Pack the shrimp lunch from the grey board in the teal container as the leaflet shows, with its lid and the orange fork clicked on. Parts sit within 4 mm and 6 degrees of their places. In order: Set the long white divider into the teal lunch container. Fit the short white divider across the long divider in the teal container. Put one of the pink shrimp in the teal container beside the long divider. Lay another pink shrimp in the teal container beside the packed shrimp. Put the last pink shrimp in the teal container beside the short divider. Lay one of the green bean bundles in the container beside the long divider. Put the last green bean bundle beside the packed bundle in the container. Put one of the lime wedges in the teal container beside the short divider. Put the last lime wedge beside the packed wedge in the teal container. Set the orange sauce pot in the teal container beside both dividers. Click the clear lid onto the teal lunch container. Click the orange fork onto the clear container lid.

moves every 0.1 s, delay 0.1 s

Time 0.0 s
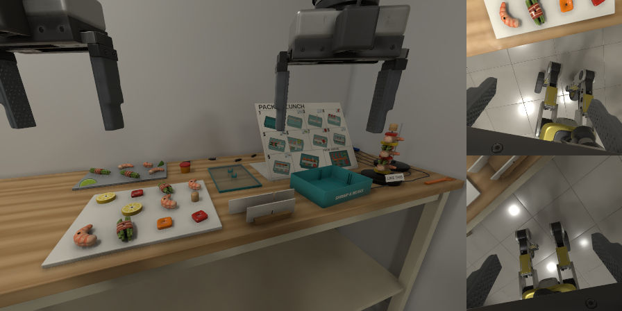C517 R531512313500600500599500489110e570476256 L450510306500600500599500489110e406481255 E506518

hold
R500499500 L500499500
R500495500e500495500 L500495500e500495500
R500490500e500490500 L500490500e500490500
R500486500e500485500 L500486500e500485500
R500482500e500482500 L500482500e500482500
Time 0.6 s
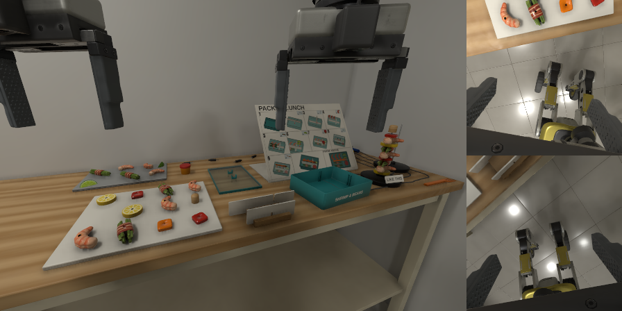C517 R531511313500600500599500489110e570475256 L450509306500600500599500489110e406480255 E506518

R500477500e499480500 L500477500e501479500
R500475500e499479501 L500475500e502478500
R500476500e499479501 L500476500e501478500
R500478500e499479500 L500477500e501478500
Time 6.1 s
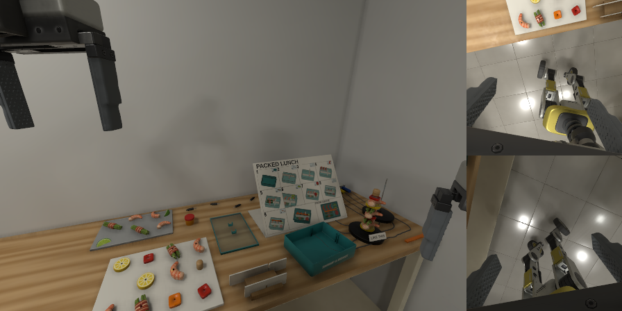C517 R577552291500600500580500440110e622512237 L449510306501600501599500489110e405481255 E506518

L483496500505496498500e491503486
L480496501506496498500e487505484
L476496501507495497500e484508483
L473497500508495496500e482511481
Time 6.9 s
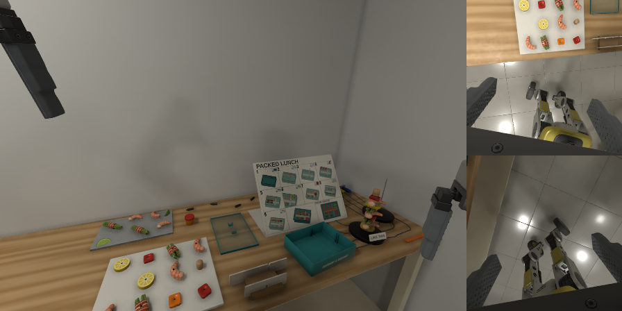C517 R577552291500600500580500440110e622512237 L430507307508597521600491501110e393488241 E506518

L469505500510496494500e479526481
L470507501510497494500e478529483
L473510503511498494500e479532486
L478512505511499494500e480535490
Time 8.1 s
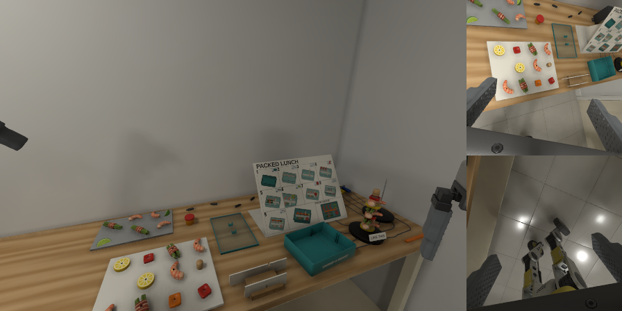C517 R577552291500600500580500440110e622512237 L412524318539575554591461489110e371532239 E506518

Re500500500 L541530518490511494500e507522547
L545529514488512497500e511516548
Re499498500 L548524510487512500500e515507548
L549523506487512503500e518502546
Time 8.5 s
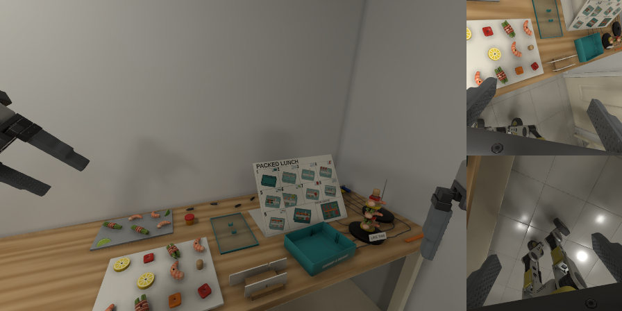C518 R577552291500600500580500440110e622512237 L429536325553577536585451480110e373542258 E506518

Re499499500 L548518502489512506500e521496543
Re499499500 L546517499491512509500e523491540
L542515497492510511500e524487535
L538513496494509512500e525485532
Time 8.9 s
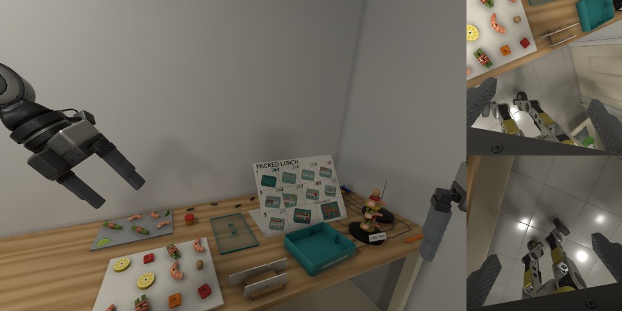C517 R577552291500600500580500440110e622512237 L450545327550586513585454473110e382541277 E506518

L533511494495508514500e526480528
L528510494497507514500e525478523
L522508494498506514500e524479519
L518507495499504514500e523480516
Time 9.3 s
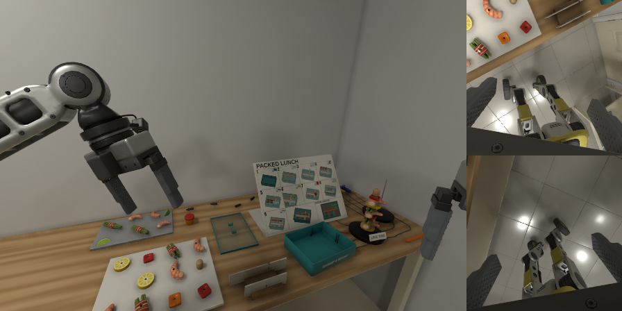C517 R577552291500600500580500440110e622512237 L464550324533595501589470466110e393532290 E506518

L514507495500503513500e521483513
L511506496500503512500e519483510
L508504497501502511500e517483507
L506503498501501509500e514486505
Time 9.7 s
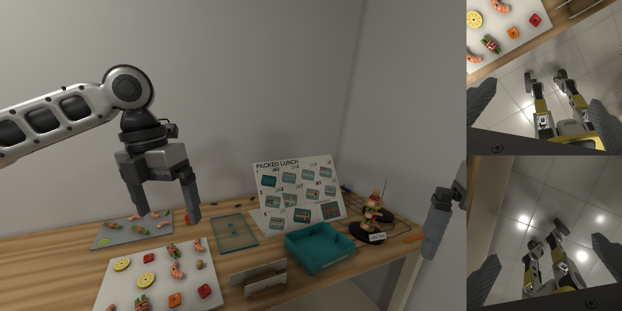C517 R577552291500600500580500440110e622512237 L471553322513599498591487461110e403525295 E506518

L504502498501501507500e511491504
L503501499501501505500e508492502
L502501500501500503500
L501500500500500502500
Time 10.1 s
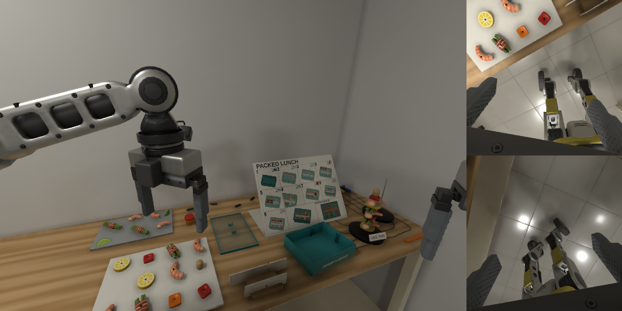C517 R577552291500600500580500440110e622512237 L473554322502600500591499460110e408520297 E506518

L500500500
hold
hold
hold
B504500504
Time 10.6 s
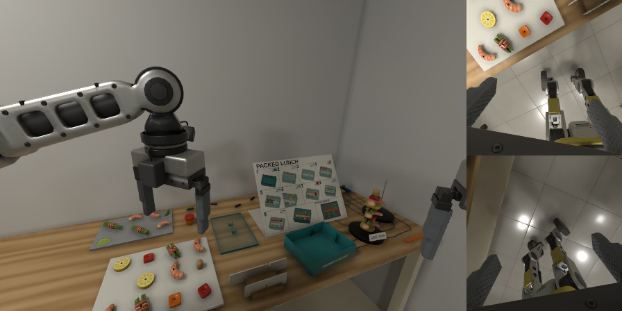C517 R577551291500600500580500440110e622512237 L473554322500600500591500460110e408519297 E506518

B515500515
B530501529
L499501503 B545502542
R499501504 B554502551
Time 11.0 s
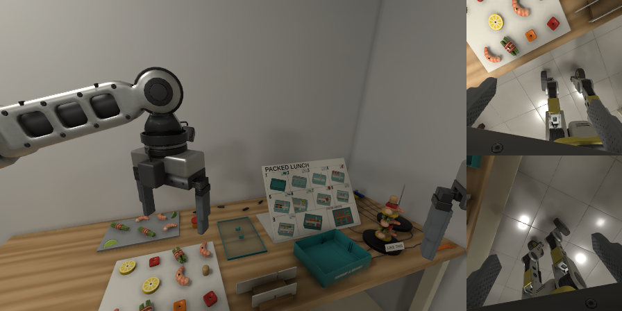C517 R577551292500600501580501440110e622512233 L473554322500600500591500460110e409519297 E506518

B556502554
L499500500 B553502551
B544502543
B531502531
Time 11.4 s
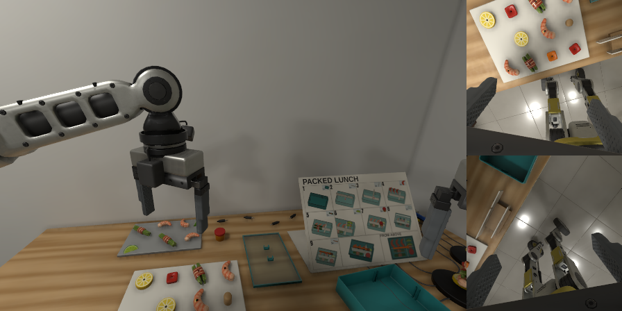C518 R577552292500600500580500440110e622511232 L473554321500600500591500460110e409519296 E506518

B515501515
R501499496 L501499497 B503500500
B498500489
B499500480
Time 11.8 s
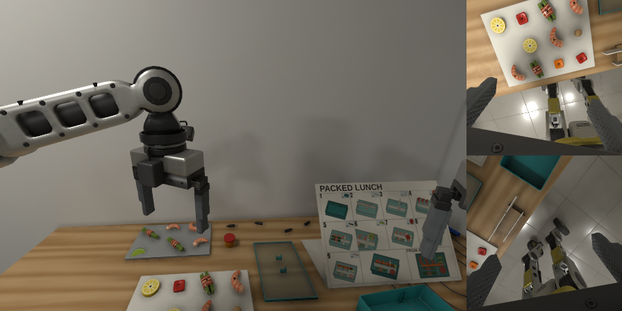C517 R577551291500600500580500440110e622512238 L473554322500600500591500459110e408519297 E506518

B500500471
R500500501 L501500502 B500500463
R501500499 B500500455
B501500447
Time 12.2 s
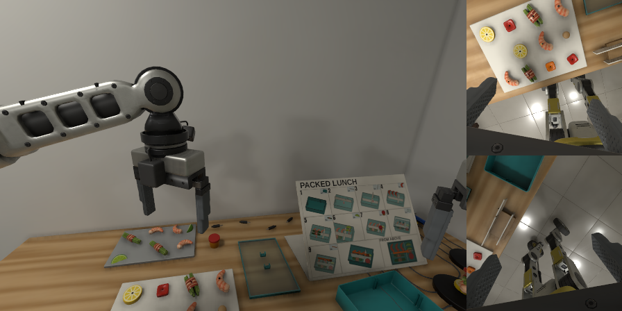C518 R577551291500600500580500440110e622512239 L473554322500600500591500460110e407519296 E506518

B501500440
B500500434
R501500499 L501500499 B500500428
B500500424
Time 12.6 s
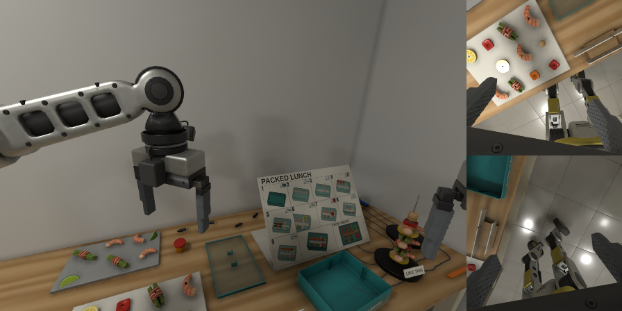C518 R577551291500600500580500440110e622512240 L473554322500600500591500460110e407519295 E506518

B500500421
B500500419
L500500500 B500500418
B500500418
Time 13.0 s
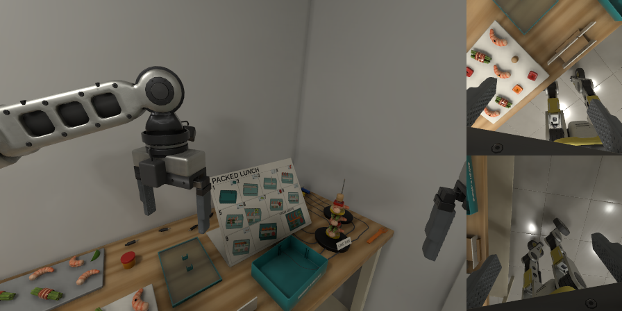C517 R577551291500600500580500440110e622512236 L474554322500600500591500460110e409519298 E506518

B500500419
B500500421
B500500424
B500500428
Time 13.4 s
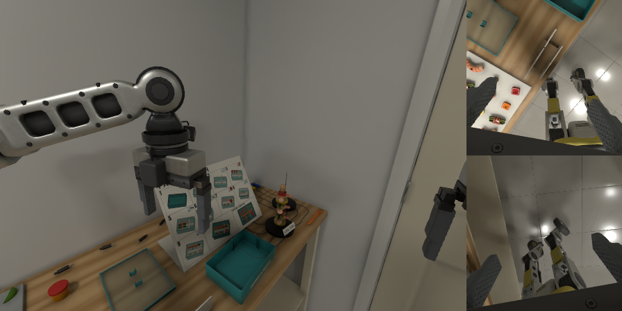C517 R577551291500600500580500440110e622512240 L474554322500600500591500460110e407519295 E506518

B500500433
B500500439
L499500500 B500500446
R499500500 B500500454
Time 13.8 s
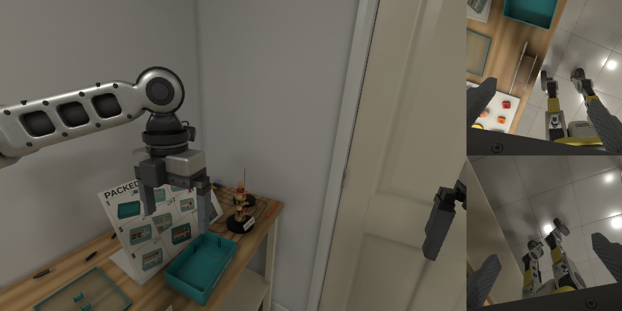C517 R577551291500600501580500440110e622512239 L474554322500600500591500460110e407519296 E506518

B500500462
B500500470
B500500479
R500500501 L499500500 B500500489
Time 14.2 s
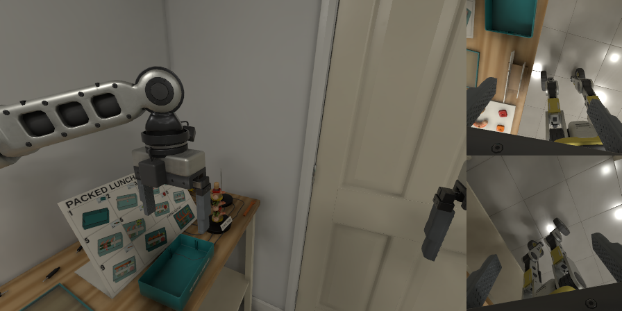C517 R577552291500600500580500440110e622512237 L473554322500600500591500460110e409519298 E506518

R499500501
hold
hold
hold
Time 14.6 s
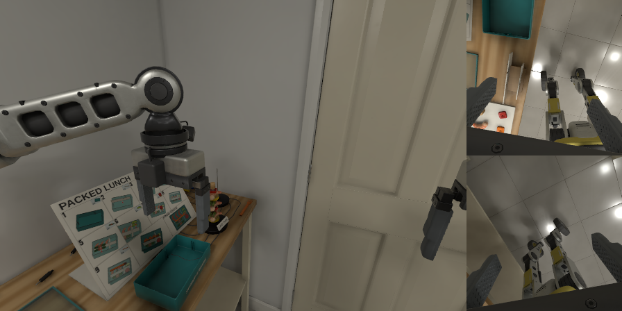C517 R577552291500600500580500440110e622512237 L473554322500600500591500460110e408519297 E506518

hold
R500504500e500504500 L500504500e500504500
R500512500e500512500 L500512500e500512500
R500520500e500519500 L500520500e500519500
R500525500e501523500 L500525500e499523500
R500525500e501523500 L500525500e499523500
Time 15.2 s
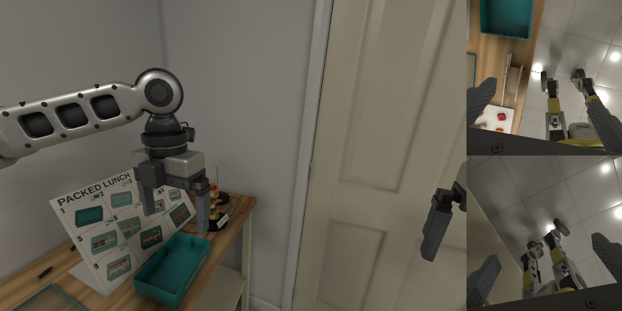C517 R577552291500600500580500440110e622512237 L473554322500600500591500460110e408519297 E506518

R500522500e500521500 L500522500e500522500
R500521500e500521500 L500521500e500521500
R500519500e500520500 L500520500e500520500
R500514500e499518500 L500515500e501517500
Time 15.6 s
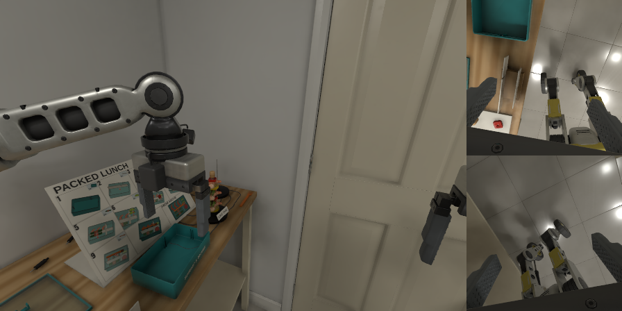C517 R577553291500600500580500440110e622514237 L473556322500600500591500460110e408521297 E506518

R500506500e499510500 L500507500e501511499
hold
R500500500 L500499500
hold
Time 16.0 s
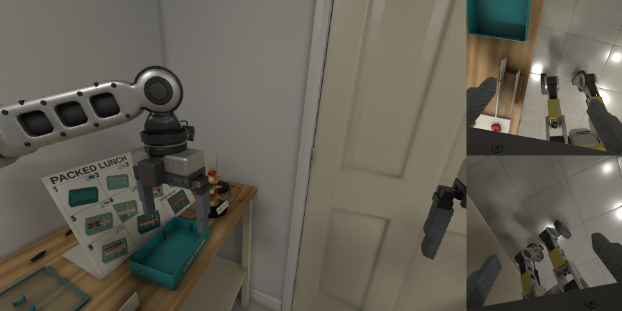C517 R577551291500600501580500440110e622512237 L473554322500600500591500460110e408519297 E506518

hold
E502501
E517508
E546522
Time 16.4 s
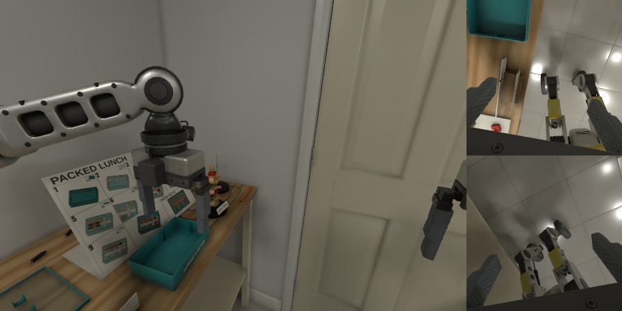C518 R577551291500600500580500440110e622512236 L474554322500600500591500459110e409519298 E507518

E581538
E611553
E630561
E634563
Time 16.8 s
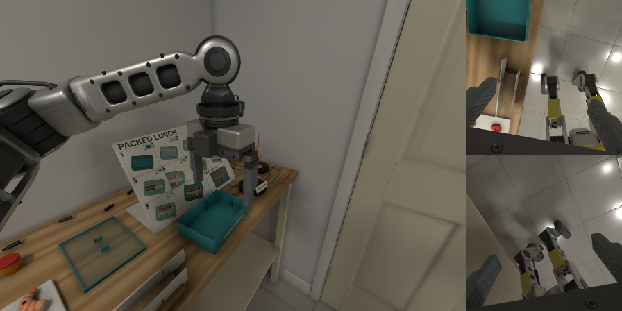C525 R592548268500600500561500421110e620509203 L500551325500600500577500436110e431516320 E522525

E623558
E597546
E561529
hold
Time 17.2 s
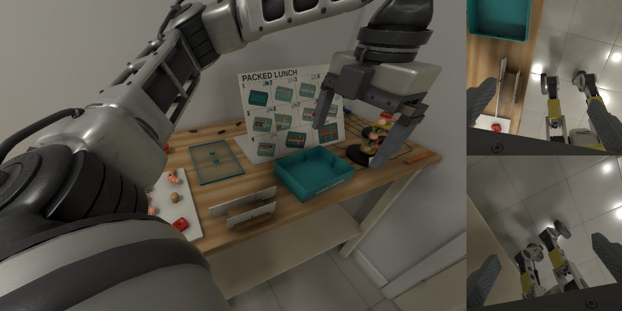C540 R599543217500600500512500401110e590503146 L550545313500600500533500406110e488511343 E553540

hold
hold
hold
hold
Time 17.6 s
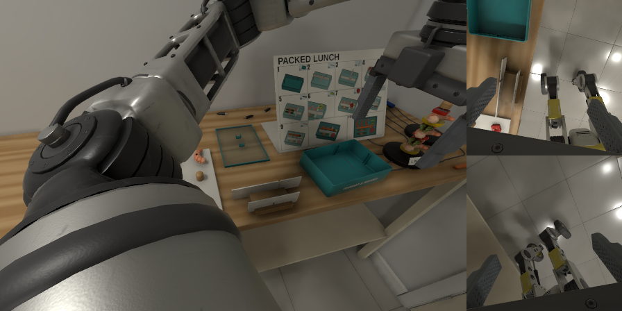C542 R597542207500600500501500400110e581502138 L559544308500600500523500403110e500510345 E559543

hold
L489506504500500500460
L476512508
L461519514
L451524517
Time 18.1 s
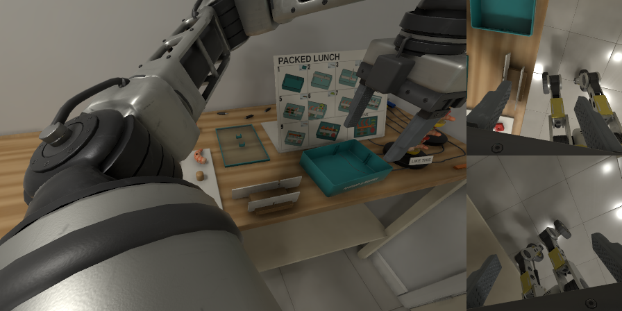C542 R597542207500600500501500400110e581502138 L552548310500600500523500403070e495512347 E559543

L446527519
L445527519
L445528519
L447527518
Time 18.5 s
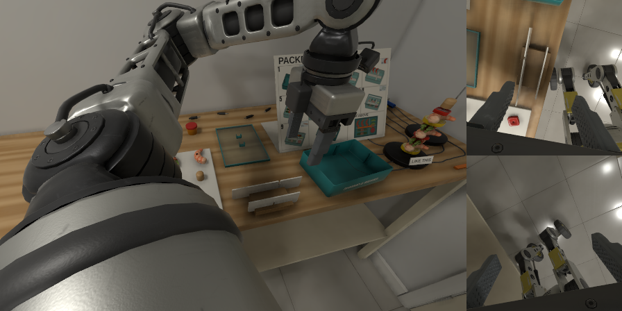C542 R597542207500600500501500400110e581502138 L526561319500600500523500403070e464524352 E559543

L456521515
L468515511500499501500
L481510507
L490506504
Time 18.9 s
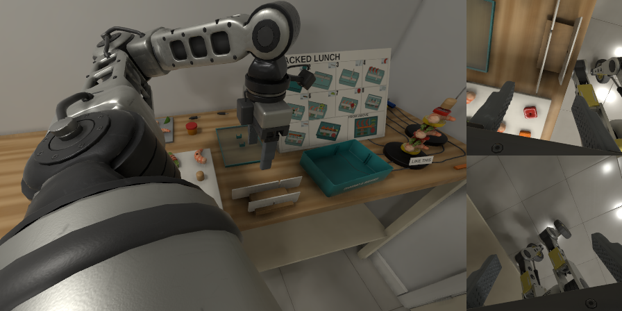C542 R597542207500600500501500400110e581502138 L512568324500600500524500403070e447529348 E559543

L495502502500500500500
hold
hold
hold
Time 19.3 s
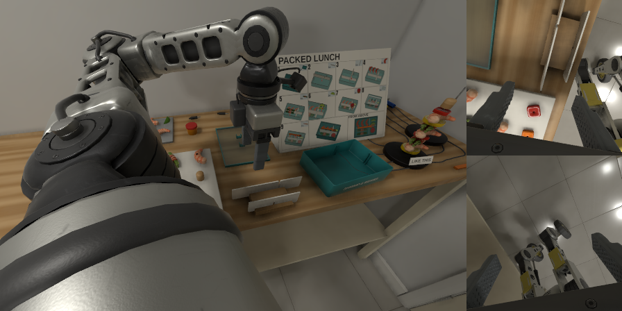C542 R597542207500600500501500400110e581502138 L510569325500600500524500403070e443530347 E559543

L503512500500500500460
L504525500500500500460
L505534500500500500460
L506537499500500500481
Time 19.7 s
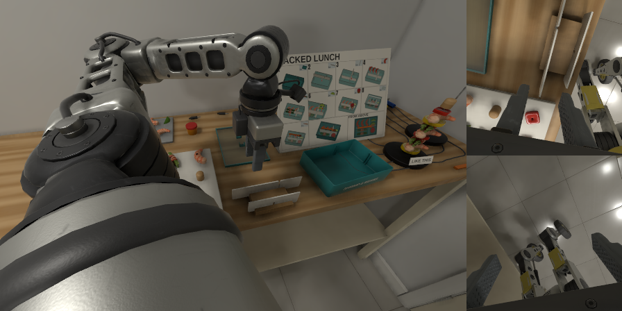C542 R597542207500600500501500400110e581502138 L511576325500600500524500403028e443530347 E559543

L506538499
L505537500500501500500
L503533500
L501528500
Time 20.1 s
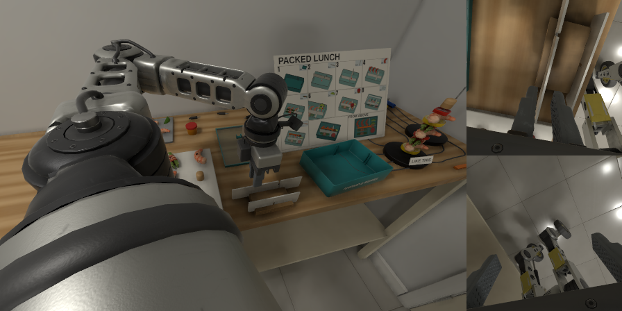C542 R597542207500600500501500400110e581502138 L513592325499600500523500403018e445533348 E559543

L500519500
L500512500
hold
L500502500
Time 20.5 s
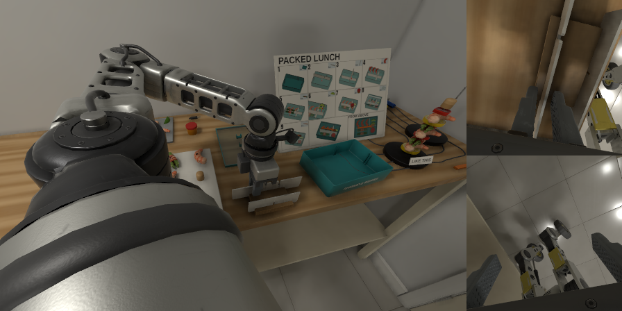C542 R597542207500600500501500400110e581502138 L514600324500600500523500403018e446534348 E559543

L500500500
hold
L500500500500500500492
L500500500
L500500500500500500496
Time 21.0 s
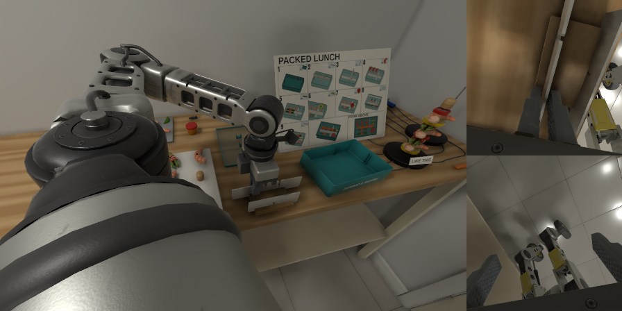C542 R597542207500600500501500400110e581502138 L514600324500600500523500403010e446534348 E559543

hold
L500498500500500500497
L500492500
L500484500
